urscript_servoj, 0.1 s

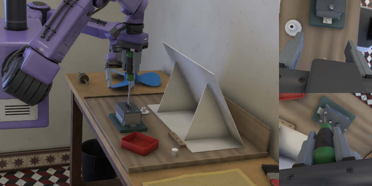R joints 148 -4 53 89 -1 -82 38, 418 68 1058, 0 0 -100, -70 72 0, 30. L joints 120 80 55 116 -34 -77 -43, 434 245 938, -1 -58 -82, -100 1 0, 78. Torso joints 710. Base. Camera 29 -1315 1486, 28 90 -34, 96 -27 7
servoj([2.5766, -0.0724, 0.9277, 1.5472, -0.0235, -1.4339, 0.6650]) # right
rq_move(175) # right
servoj([2.0931, 1.3882, 0.9609, 2.0165, -0.5913, -1.3495, -0.7591]) # left
rq_move(42) # left
set_torso([0.710])
set_base([0.000, 0.000, 0.0000])

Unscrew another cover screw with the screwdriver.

servoj([2.6816, -0.1664, 0.8165, 1.5431, 0.1463, -1.3859, 1.1374]) # right
rq_move(255) # right
servoj([2.0925, 1.3889, 0.9604, 2.0170, -0.5928, -1.3479, -0.7601]) # left
set_base([0.000, 0.000, 0.0002])
